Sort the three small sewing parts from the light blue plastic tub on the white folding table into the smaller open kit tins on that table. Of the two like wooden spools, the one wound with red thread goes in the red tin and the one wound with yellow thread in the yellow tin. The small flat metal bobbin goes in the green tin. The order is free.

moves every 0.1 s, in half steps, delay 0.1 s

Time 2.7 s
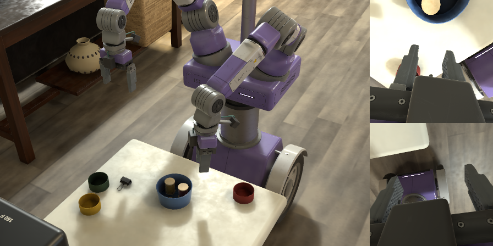C536 R443708586500600500415500553094e472623650 L504739515492600500493499600038e559654563

L436546474499534504500
L451538481499522503500
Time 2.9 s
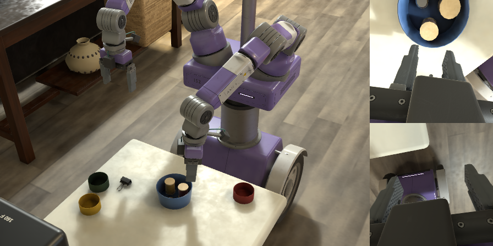C536 R443708586500600500415500553094e472623650 L496744512491600501507499600038e553664562

L473522488499512503500
L490508495
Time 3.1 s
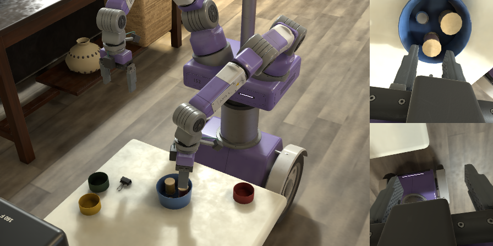C536 R443708586500600500415500553094e472623650 L493747511490599502512500599038e549670562

hold
L500500500
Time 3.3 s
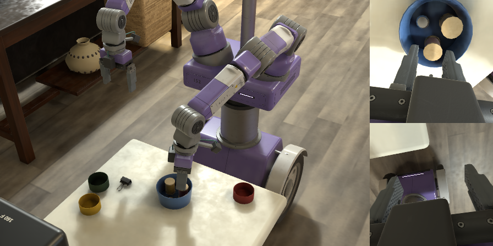C536 R443708586500600500415500553094e472623650 L493747511490599502512500599038e549670562

hold
L497514503
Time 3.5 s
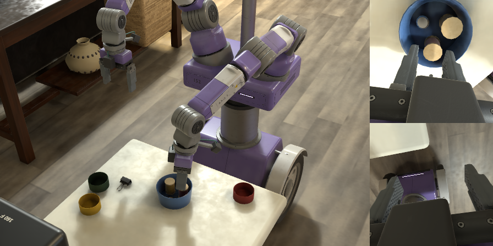C536 R443708586500600500415500553094e472623650 L493747511490599502512500599038e549670562

L494532506
L494536506
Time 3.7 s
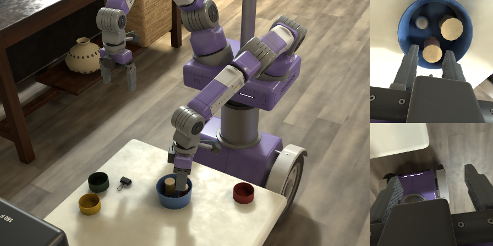C536 R443708586500600500415500553094e472623650 L492750511489599501512500599038e549672562

L497530503
L498518501
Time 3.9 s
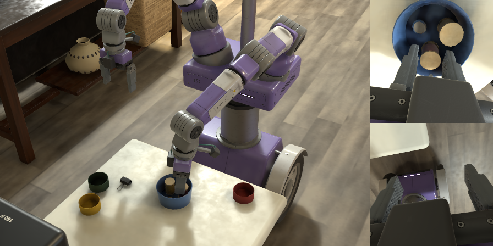C536 R443708586500600500415500553094e472623650 L491754512490599502512500599038e548673562

hold
hold
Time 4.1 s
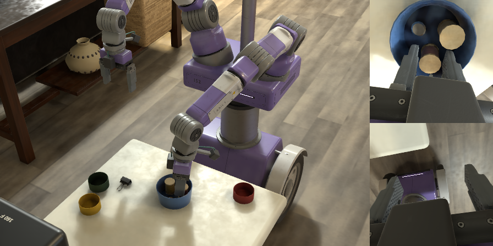C536 R443708586500600500415500553094e472623650 L491755512490599501512500599038e548674562

hold
L500500500499500498483
hold
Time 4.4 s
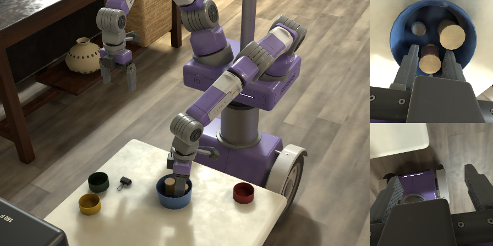C536 R443708586500600500415500553094e472623650 L491754512490599501512500599038e548674562

L500500500500500500500
L500500500
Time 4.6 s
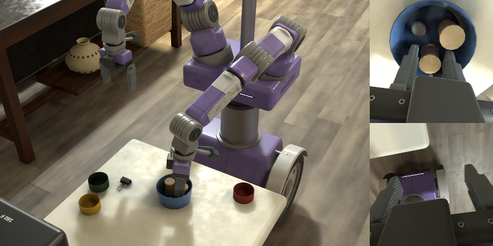C536 R443708586500600500415500553094e472623650 L491754512490600501512500599038e548674562

hold
hold
